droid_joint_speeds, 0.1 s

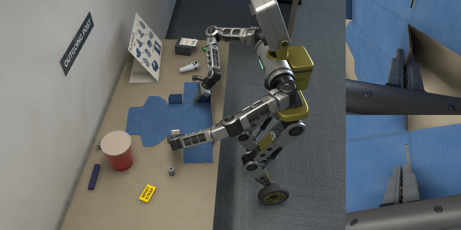R joints 78 37 -105 119 -143 76 -85, 444 -111 41, 54 -1 -84, -1 -100 0, 2. L joints 79 25 -114 37 -19 67 -16, 584 150 35, 0 -75 -67, 4 67 -74, 2. Torso joints 375. Base. Camera 572 1340 1501, 1 -68 -73, -99 8 -8

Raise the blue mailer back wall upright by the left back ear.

[0.00, 0.02, 0.00, 0.01, 0.00, -0.01, 0.00, 1.00, -0.08, 0.52, 0.32, 0.79, 0.06, -0.60, -0.64, 1.00, 0.000, 0.000, 0.000, 0.00]
